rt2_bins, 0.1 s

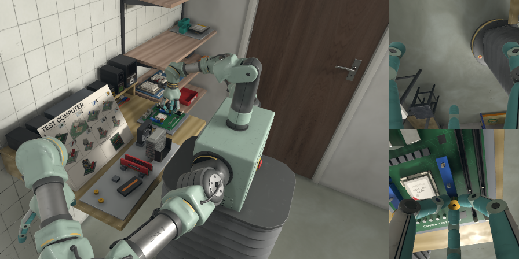R 475 -535 50, 0 0 -100, -72 -70 0, 14, tips 0 -15 145, 13 8 145, -13 7 145. L 329 427 307, 0 0 -100, 30 -95 0, 142, tips 0 82 147, 71 -41 147, -71 -41 147. Base. Camera -89 765 1011, 24 -76 -60, -92 -38 12

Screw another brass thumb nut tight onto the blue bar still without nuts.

0 128 128 128 128 128 86 254 128 128 128 128 128 128 128 128 128 128 128 128 128 128 128 0 128 128 128 128 128 128 128 128 128 128 128 128
